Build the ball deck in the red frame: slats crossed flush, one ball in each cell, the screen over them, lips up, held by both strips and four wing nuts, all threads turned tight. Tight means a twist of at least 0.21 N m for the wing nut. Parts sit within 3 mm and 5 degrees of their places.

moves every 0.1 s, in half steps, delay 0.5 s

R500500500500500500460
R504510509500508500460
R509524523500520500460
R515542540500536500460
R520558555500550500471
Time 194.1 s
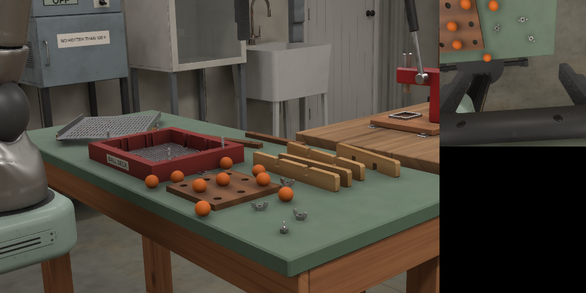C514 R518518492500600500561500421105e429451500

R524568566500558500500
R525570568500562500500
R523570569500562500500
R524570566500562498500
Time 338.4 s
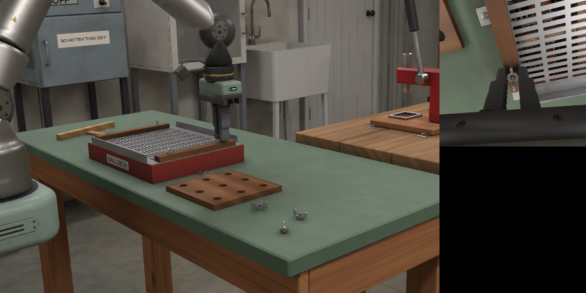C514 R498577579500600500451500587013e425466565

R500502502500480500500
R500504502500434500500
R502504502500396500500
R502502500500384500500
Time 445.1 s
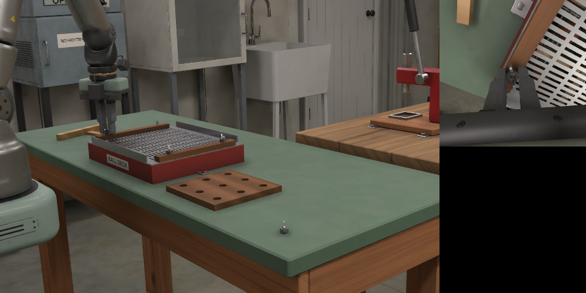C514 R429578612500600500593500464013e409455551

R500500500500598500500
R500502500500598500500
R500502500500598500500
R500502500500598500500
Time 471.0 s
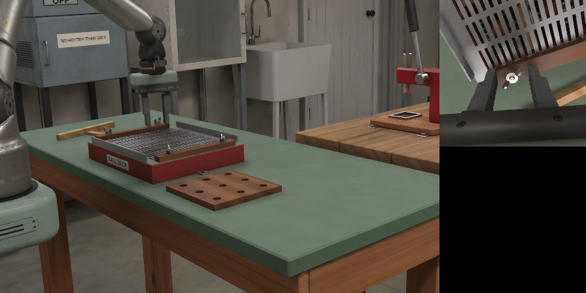C514 R457578633500600500418500443038e399471583

R502500500500384502500e525496484
R500500500500382502500
R500500500500382500500
R500500500500382500500
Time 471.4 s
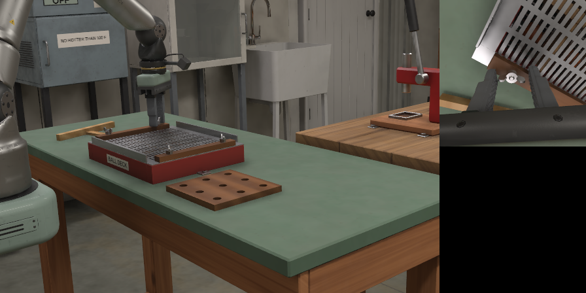C514 R456578633500600500505500400038e406468578

R500500500500382500500
R500500500500382500500
R500500500500384500500
R500500500500384500500
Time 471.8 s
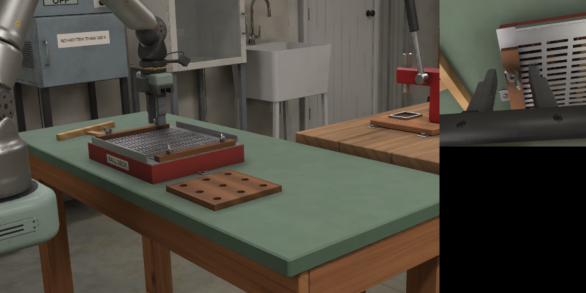C514 R457578633500600500574500432038e412467574

R500500500500382500500
R500500500500382500500
R500500500500382502500
R500500500500382502500e524502487
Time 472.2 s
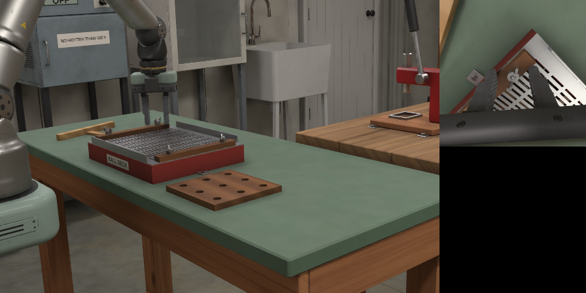C514 R457578633500600500599500516038e419467570

R500500500500382500500
R498500500500384500500
R500500500500384500500
R500498500500382500500
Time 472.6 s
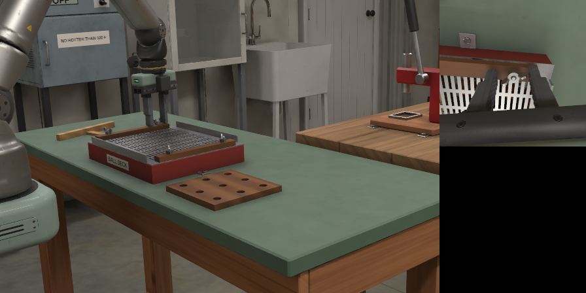C514 R457578633500600500550500587038e426467566

R500500500500386500500
R502500500500422502500
R500500500500470502500
hold
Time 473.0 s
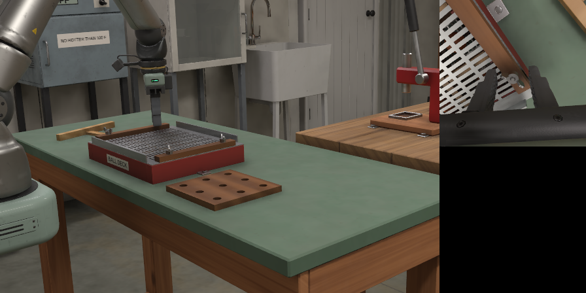C514 R457578633500600499463501593038e431468563

hold
R500500500500500500462
hold
hold
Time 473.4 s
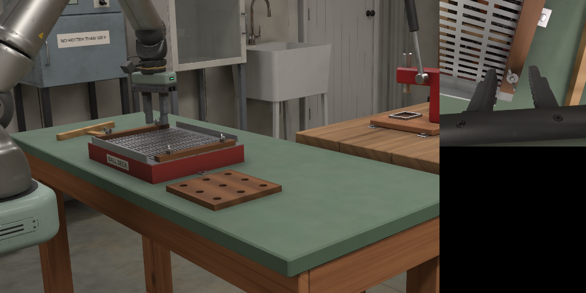C514 R457578633500600500412500548038e436469560

hold
R500500500500504500500
R500500500500542500500
R500500500500588500500
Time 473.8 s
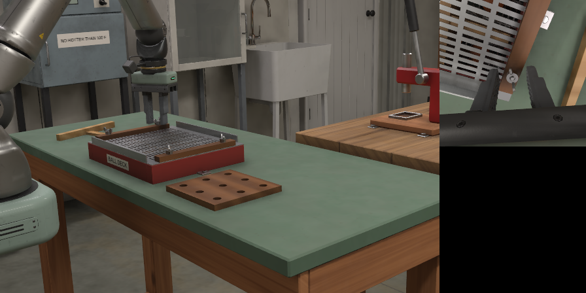C514 R457578633500600499412500548013e436469560

R500500500500612500500
R500500500500616500500
R500500500500618498500
R500500500500618498500e463494520
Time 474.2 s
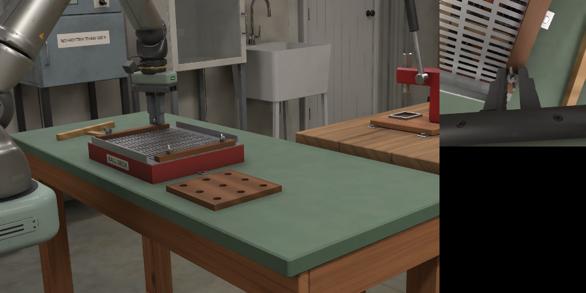C514 R457578633500600500415500553013e435469561

R500500500500618500500
R500500498498618500500
R500500498498618500500
R500500498498618500500
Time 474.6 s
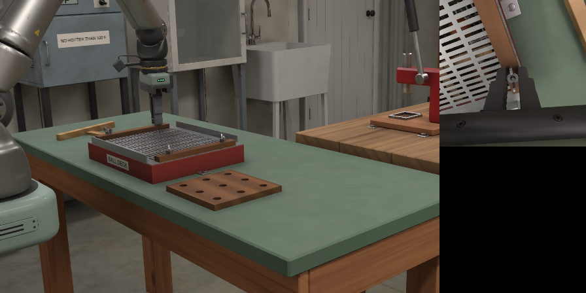C514 R457578633499600500482500598013e429467564

R500500498498618500500
R499500496498616500500
R499500496498616500500
R499500496498618500500e465502520
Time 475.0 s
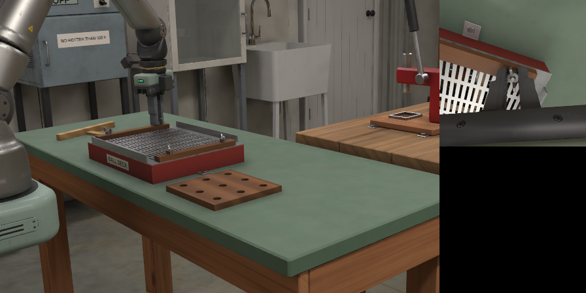C514 R457578633500600500566500575013e422467568

R497500497498618500500
R497500497498618500500
R497502497498618500500
R497502497498618500500
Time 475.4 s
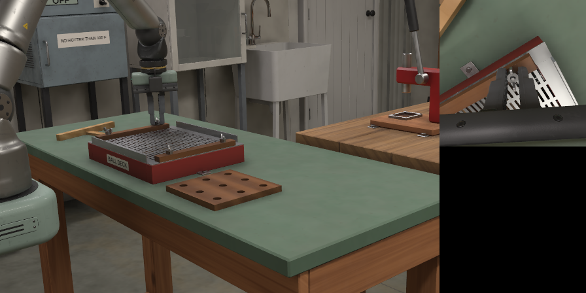C514 R457578633500600500600500496013e416467571

R497502497500618500500
R496502499500618500500
R496502499498618500500
R496502499498618502500e464514524
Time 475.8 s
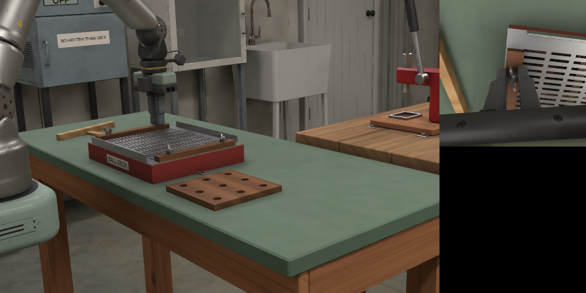C514 R457578633500600500549500413013e410468576

R496502499500616502500
R498502498500616500500
R498502500498618500500
R498502500498618500500
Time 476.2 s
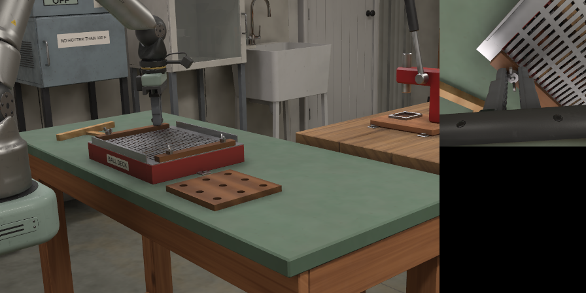C514 R457578633501600500473500404013e403469580

R498502500500618500500
R498502500500614500500
R498502500500578500500e474520520
hold
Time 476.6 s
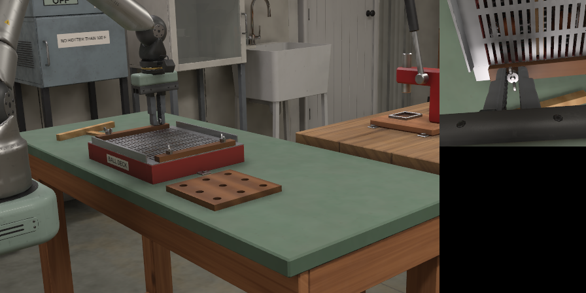C514 R457578633500600500408500461013e396473585

hold
R498502498500500500526
hold
R500500500
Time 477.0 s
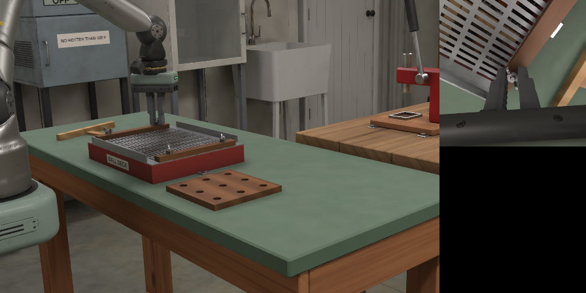C514 R457578633500600500410500543012e390477589

hold
R502500500498496500500
R500500500498460500500
R500500500500412500500
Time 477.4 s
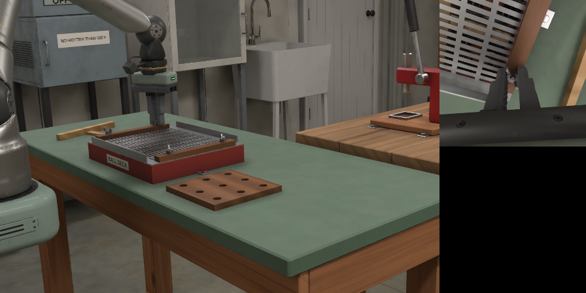C514 R456578633500600500413500549038e389477589

R500500500502388500500
R500500500500384500500
R500500500500382500500
R500498500500382502500
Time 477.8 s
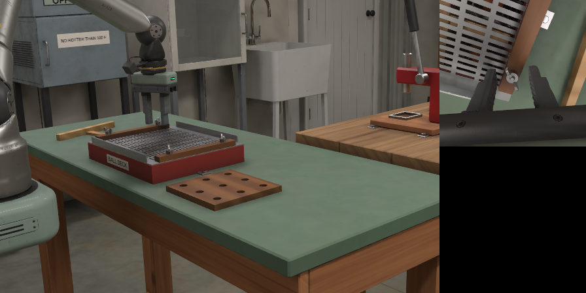C514 R457578633500600499410500544038e390477589

R500498500500382502500
R500500500500382500500
R500500500500382500500e525490482
R500500500500382500500
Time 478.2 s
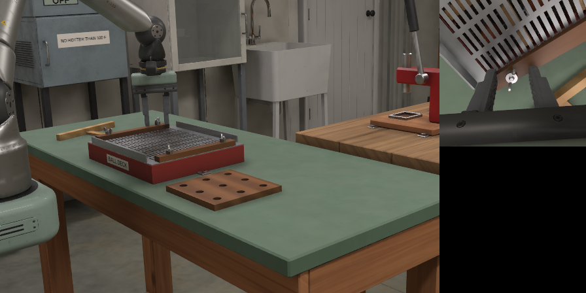C514 R457578633500600500407500463038e398472583

R500500500500384500500
R500500498500384500500
R500500500500382502500
R502498500500382502500
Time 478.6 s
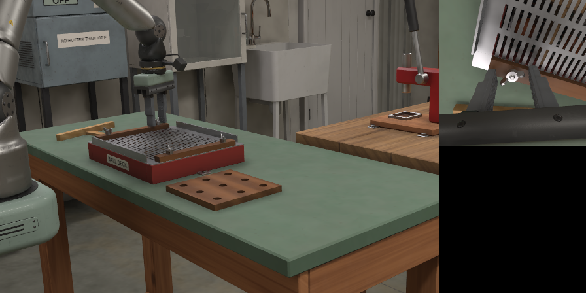C514 R456578633500600500471500404038e404469579

R502498500500384500500
R500500500500382500500
R498502500500382500500
R500500500500384500500e522500487
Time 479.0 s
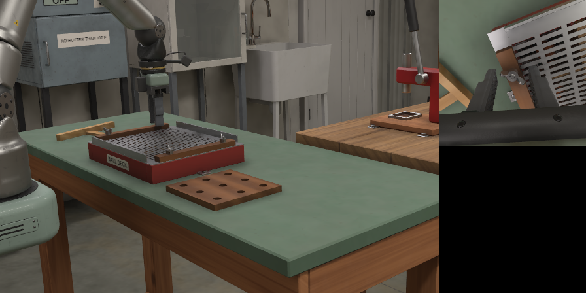C514 R456578633500600500566500425038e411467574

R500500500500382500500
R500500500500382500500
R502500500500382500500
R500500500500382500500
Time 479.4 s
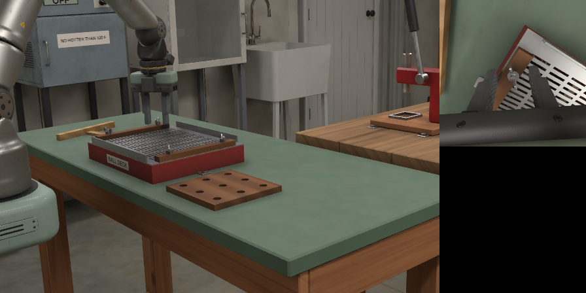C514 R457578633500600500600500504038e418467570

R500500500500384500500
R500500500500384502500
R500500500500382502500
R500500500500382500500e524504487
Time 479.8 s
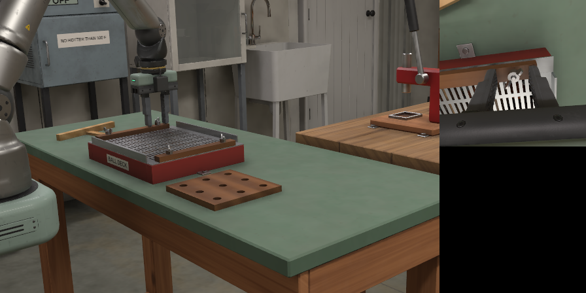C514 R457578633500600500568500574038e423467567

R498500500500382500500
R498500500500386500500
R502500500500424500500
R500498500500470502500
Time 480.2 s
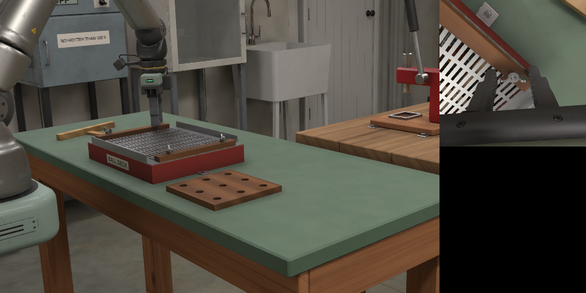C514 R457578633500600500485500599038e431468563

hold
R500500500500500500500
hold
R500500500500500500462
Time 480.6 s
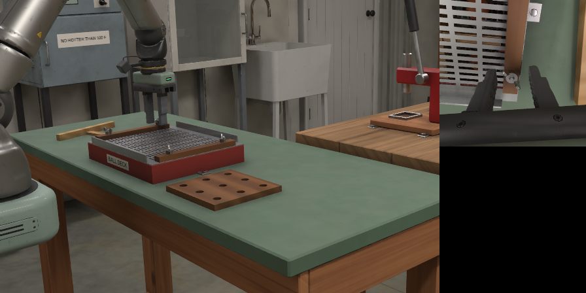C514 R457578633500600499416501554038e436469561

hold
hold
hold
R500500500500504500500
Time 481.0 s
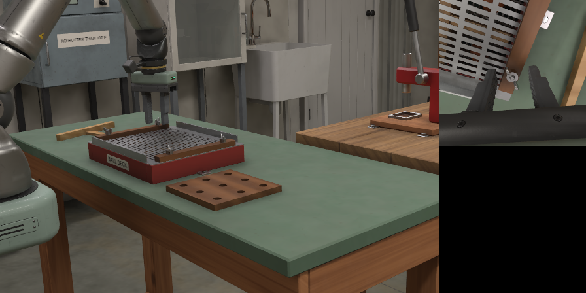C514 R456577633500600499412500548038e436469561

R500502500500542500500
R498502500500588500500
R498502500500612500500
R500502500500616498500
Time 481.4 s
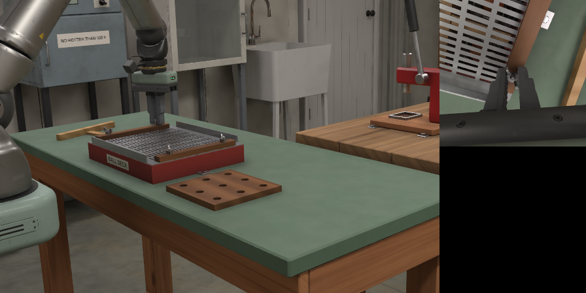C514 R457577633500600499412500548012e436469560

R500502500500618498500
R500502500500618500500
R500502498500618500500
R500502498498618500500e465498520
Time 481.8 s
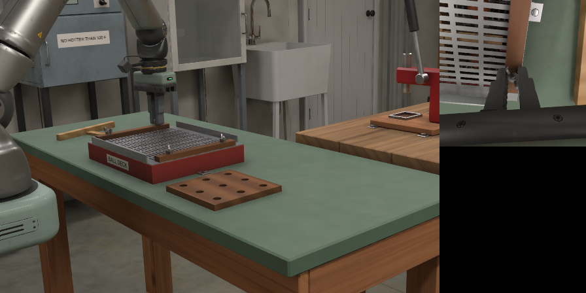C514 R457577633499600500442500581012e432468562

R500502498498618500500
R500502498498618500500
R500502498498618500500
R500502498498618500500
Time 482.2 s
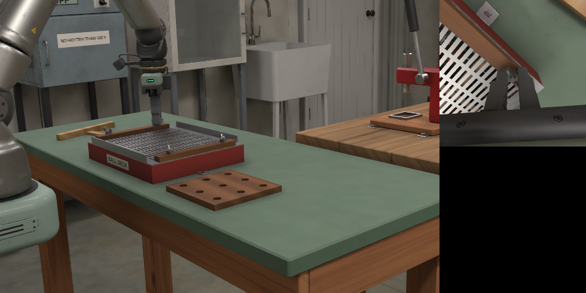C514 R457578633500600500538500593012e426467566

R500502498500618500500
R497502497500618500500
R497502497498616500500
R497502497498616500500e468506523
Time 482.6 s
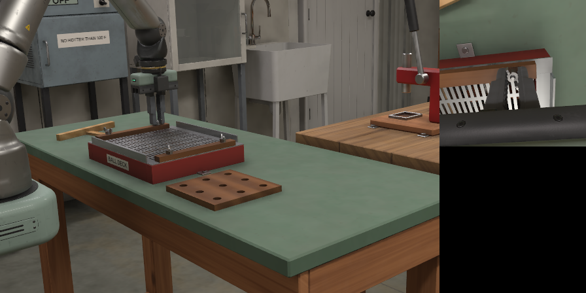C514 R457578633500600500592500539012e419467570

R497502497498618500500
R498502498498618500500
R498502498500618502500
R498502498500618500500
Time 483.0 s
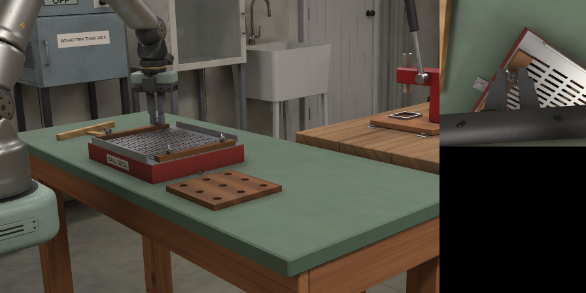C514 R457578633500600500582500443012e413467573

R498502498500618500500
R498502498500618500500e464514524
R498502498500618500500
R498502498500618500500
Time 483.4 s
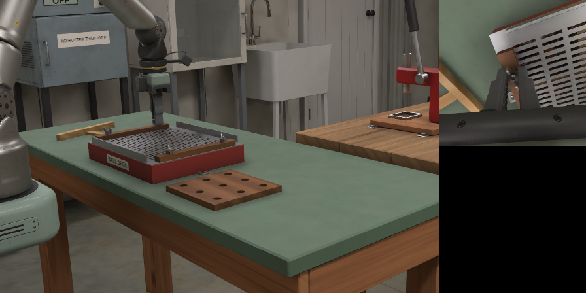C514 R457578633500600500518500402012e407468577

R498502500500618500500
R498502500500618500500
R498502500500618500500
R498502500500614500500
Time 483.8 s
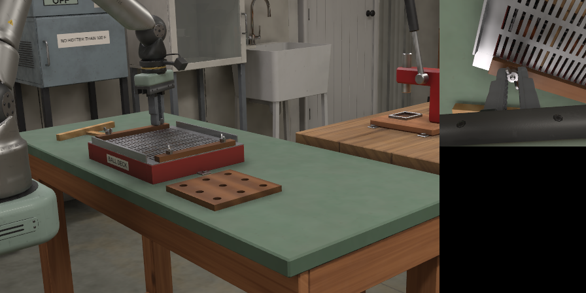C514 R457578633500600500434500425012e399471582

R498502500500578500500
R498502500500530500500
hold
hold
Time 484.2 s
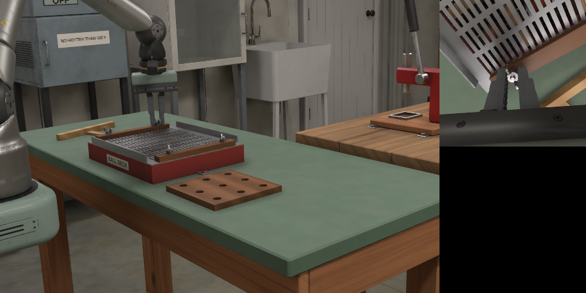C514 R457578633500600500400500505012e392475587

R500502500500500500526
hold
hold
hold
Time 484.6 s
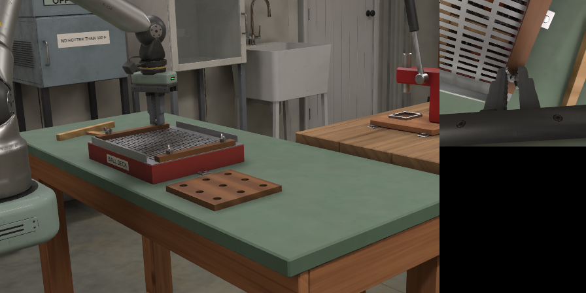C514 R457578633500600500413500549012e390477589

R500500500500480500500e502500500
R500500500500434500500
R500500500500398500500
R500498498500384500500
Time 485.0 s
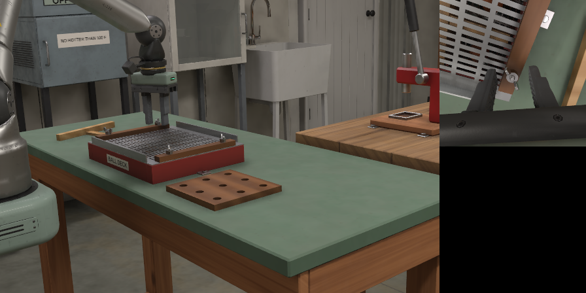C514 R457578633500600500413500549038e390477589

R500498500500382500500
R500500500500382500500
R500500500498382500500
R500500500500382500500
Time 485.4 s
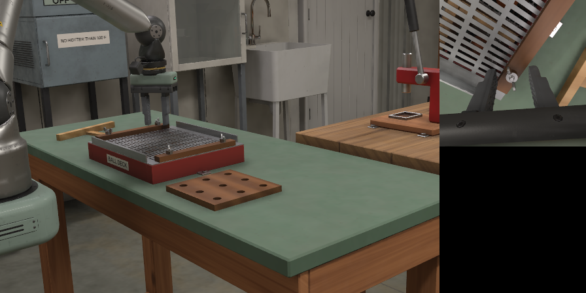C514 R457578633500600500400500496038e393475587

R500500500500384502500e529488484
R500500500500384502500
R500500502500382500500
R502498500500382500500
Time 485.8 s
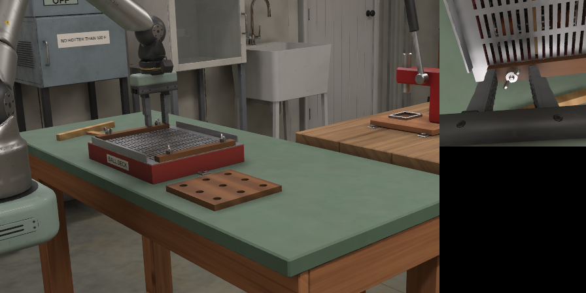C514 R457578633500600500433500426038e400471581

R500498500500382500500
R500500500500382500500
R500500500500402500500
R500500500500448500500
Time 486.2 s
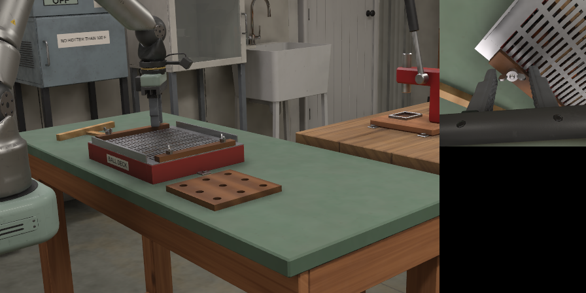C514 R457578633500600500515500401038e407468577

R498500500500484500500
hold
hold
R500500500500502500462
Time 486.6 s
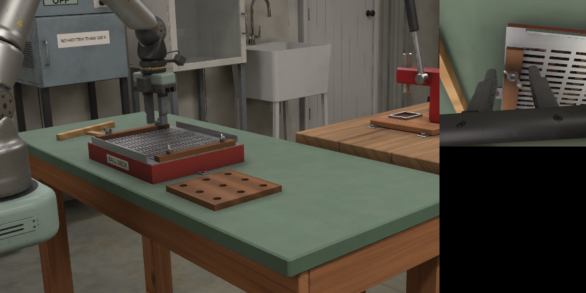C514 R457578633500600500584500446038e413467573

hold
hold
hold
R500500500500516500500
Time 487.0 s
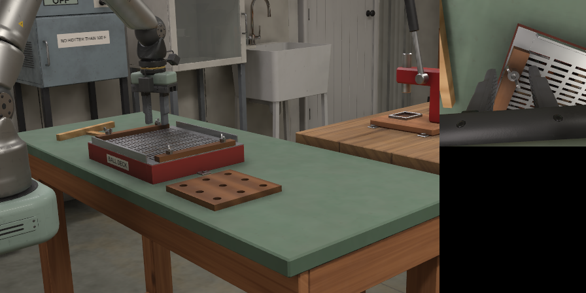C514 R456578633500600500588500452038e414467573

R500500500500554500500
R500500500500586502500
R500502500500598500500e471508518
R500502500500598500500
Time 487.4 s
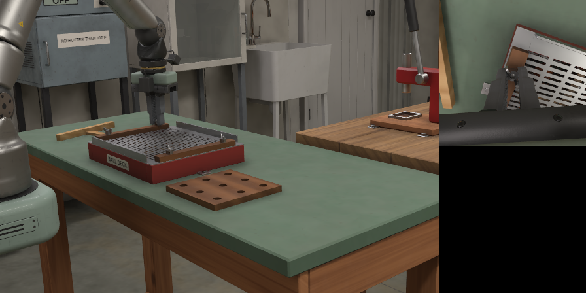C514 R457578633500600500587500450012e414467573

R500502500500600500500
R500502500500600500500
R500502500500600500500
R500502498500598500500
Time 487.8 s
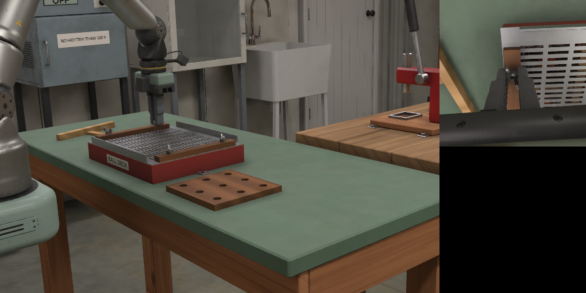C514 R457578633500600500548500413012e410468576

R500502498500598500500
R500502498498596500500e470514523
R500502498498590500500
R500502498500578500500
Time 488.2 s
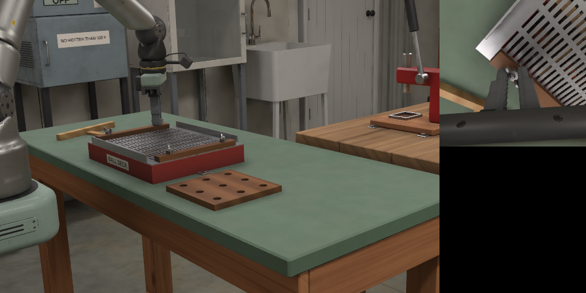C514 R457578633500600500475500403012e404469579

R500502498500562500500
R500502498498546500500
R500502498498528500500
R500502498498516500500
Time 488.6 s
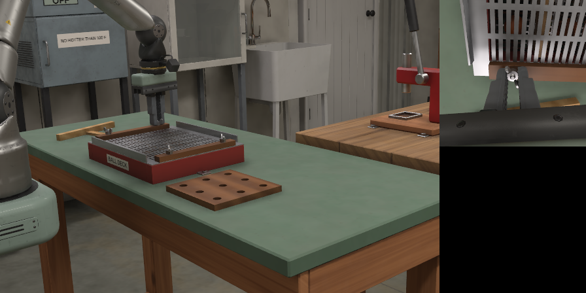C514 R457578633500600500418500443012e398472583

R500502498498512500500
R500502498498512500500
R500502498500512500500
R500502498500510500500
